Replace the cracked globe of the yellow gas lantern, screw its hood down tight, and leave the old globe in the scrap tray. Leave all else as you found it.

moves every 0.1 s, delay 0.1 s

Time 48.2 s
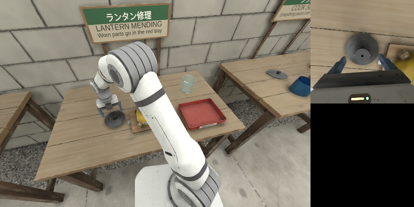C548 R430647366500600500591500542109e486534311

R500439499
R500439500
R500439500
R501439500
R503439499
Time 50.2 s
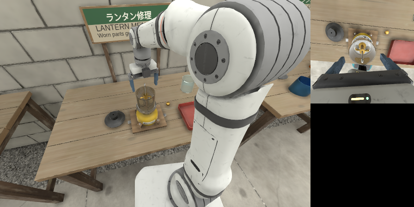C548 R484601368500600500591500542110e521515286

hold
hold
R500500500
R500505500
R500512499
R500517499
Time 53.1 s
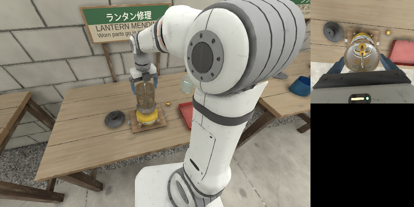C548 R484601368500600500591500542104e521515287

R501440499
R504441500
R509443501
R522449503
R534458504
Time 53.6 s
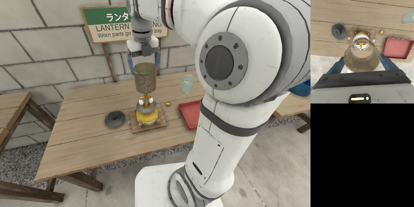C548 R488570368500600500591500542104e524514282

R547472505
R554485506
R557499507
R557508507
R554518507
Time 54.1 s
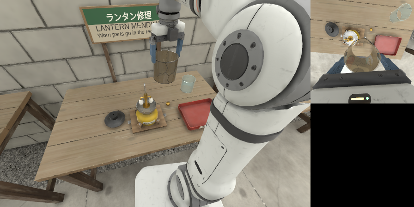C548 R514563371499600500591501542104e528513279

R551527506
R546536506
R542542505
R538545505
R537546505
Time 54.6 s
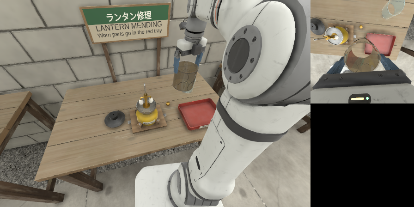C548 R535579373500600500591500542104e531513279

R537546505
R537546504
R537546505
R536546505
R536547505
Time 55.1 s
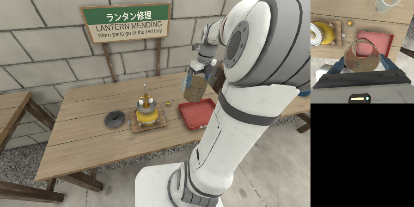C548 R555604376500600500591500542104e535515289

R534547504
R526548503
R516547502
R507536501
R502523500
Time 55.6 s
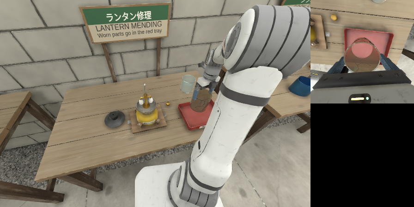C548 R567626377500600500591500542104e541518299

R500510500
hold
R500499500
hold
hold
R500506500
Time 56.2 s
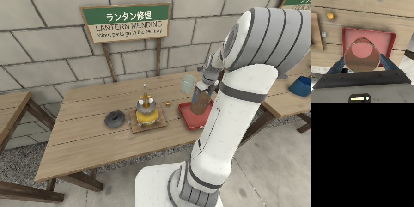C548 R567630377500600500591500542104e542520302

R500515500
R500526500
R500530500
R500525500
R500517500
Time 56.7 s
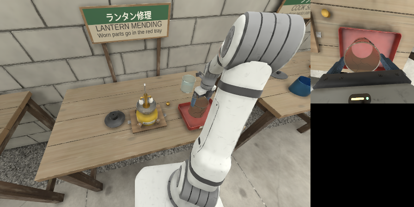C548 R567640377500600500591500542104e544522307

R500510500
R500507499
R500503500
R500501499
hold
hold
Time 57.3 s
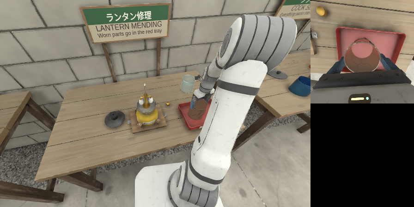C548 R567645377500600500591500542104e545523311

R500499500
hold
hold
hold
R500500500500500500510
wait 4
R500494500
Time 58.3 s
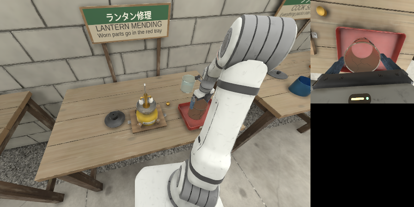C548 R567645377500600500591500542110e545523310

R500485500
R499471503
R499459509
R498462525
R498476541
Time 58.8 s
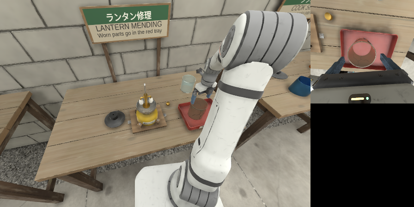C548 R567632380500600501591500542110e543521306

R497491553
R497497556
R496499556
R496500557
R496501557
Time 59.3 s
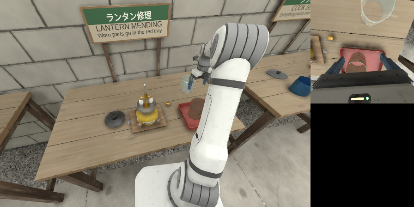C548 R565628406500600500591500542110e544529321

R497500556
R497500556
R497500557
R496506552
R497514544
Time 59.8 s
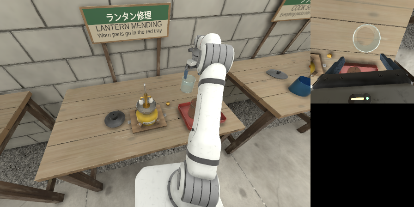C548 R563629437500600499591500542110e546553346

R499518528
R500517513
R500510503
hold
R500501500
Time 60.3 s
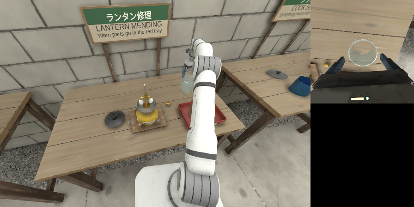C548 R563636444500600500591500542110e546563353

hold
hold
hold
R502506499
R503513499
R503519499
